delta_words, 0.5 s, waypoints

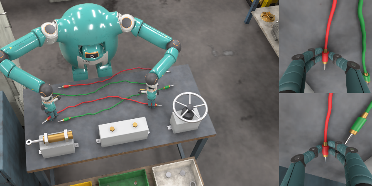R -427 1662 926, -5 99 -12, 75 -5 -66, 14, tips 0 -17 146, 12 14 147, -12 15 147. L 179 1661 1037, 11 99 -7, 12 5 99, 15, tips 0 16 146, 12 -16 147, -12 -16 147. Base. Camera 1681, 5 83 56, 100 -6 0

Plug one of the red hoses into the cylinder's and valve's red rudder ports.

R down 5 close 14t500529484i500476489m500476489 L down 6 tipaway 0 close 15t500479491i500517493m500517493 B500500500
